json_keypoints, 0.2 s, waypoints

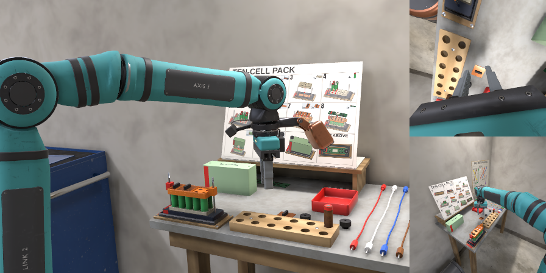R 650 89 93, -1 0 -100, 34 94 0, 35. Base. Camera 140 -806 412, 36 91 -19, 92 -38 -7
{"arm": {"points": [650.8, 88.4, 212.8, 640.6, 63.0, 92.8, 659.4, 114.6, 92.8]}, "base": [0.0, 0.0, 0.000]}

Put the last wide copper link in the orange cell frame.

{"arm": {"points": [662.5, 81.6, 202.6, 647.5, 58.2, 82.7, 677.5, 104.2, 82.6]}, "base": [0.2, -0.1, 0.000]}
